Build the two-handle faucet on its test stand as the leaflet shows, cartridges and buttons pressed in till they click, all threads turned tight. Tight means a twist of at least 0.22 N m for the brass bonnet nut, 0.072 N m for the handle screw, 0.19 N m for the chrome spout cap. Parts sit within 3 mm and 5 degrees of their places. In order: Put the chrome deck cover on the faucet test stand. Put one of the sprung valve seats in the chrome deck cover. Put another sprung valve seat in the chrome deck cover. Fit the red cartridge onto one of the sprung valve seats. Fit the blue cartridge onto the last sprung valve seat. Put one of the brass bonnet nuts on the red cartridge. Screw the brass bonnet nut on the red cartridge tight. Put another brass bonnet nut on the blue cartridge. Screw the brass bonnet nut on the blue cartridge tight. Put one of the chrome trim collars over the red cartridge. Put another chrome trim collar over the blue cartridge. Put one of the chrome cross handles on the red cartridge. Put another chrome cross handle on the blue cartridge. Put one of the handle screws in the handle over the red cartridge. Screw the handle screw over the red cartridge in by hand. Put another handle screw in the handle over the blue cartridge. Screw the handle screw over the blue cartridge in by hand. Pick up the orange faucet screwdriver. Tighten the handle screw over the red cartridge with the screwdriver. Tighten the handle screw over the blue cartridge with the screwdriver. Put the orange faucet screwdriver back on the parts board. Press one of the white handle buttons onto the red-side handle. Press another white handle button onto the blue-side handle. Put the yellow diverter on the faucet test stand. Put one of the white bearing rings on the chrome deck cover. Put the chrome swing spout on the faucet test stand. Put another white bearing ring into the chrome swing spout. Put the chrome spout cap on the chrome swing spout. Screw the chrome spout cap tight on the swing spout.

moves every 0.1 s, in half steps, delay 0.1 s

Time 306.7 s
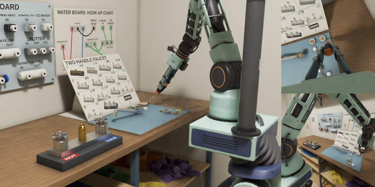C512 R525578692457585530558500582032e555468600

R517544487482500475500
R515540484484500475500
R517538487484500477500
R514538488484500477500
R512538492484500477500
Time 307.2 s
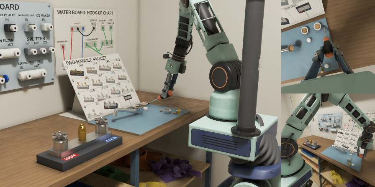C512 R530589689476596516558500582031e545473603

R509538494485500479500
R509538494485500479500
R507532495489500484500
R503526496492500486500
R502524498492498488500
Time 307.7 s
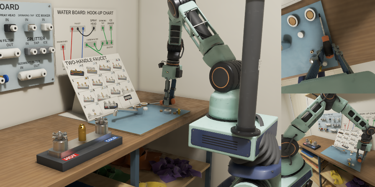C512 R532598687494600504558500582031e536482609

R500520500492498488500
R500512498
hold
hold
hold
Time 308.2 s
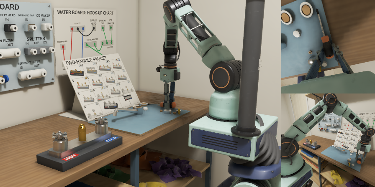C512 R532601687500600500557500582031e532487611

R500502502500500500513
hold
hold
hold
hold
hold
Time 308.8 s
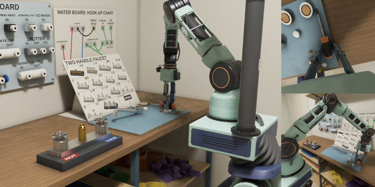C512 R532602687500600500557500582044e532487611

R500476500
R498450500500500500491
R485436495e498480475
R465444492
R436466485
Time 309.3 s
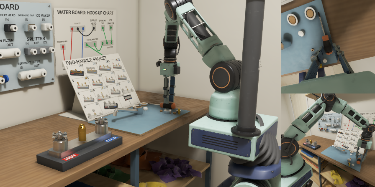C512 R531593686500600500557500582035e532483608

R410488478498498500500
R397500474
R403504475
R427518479500498500500
R455530488
